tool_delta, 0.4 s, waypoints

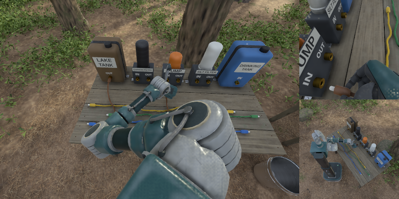R 106 588 483, -22 72 66, 92 37 -11, 5, tips 16 33 124, 15 62 125, 6 45 63, -11 43 56, -22 41 51. Base. Head -53 56. Camera 1460, 0 83 56, 100 0 0

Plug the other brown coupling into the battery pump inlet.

R506502503500497499495t501513496i503485495m500500500r500500500l501500500
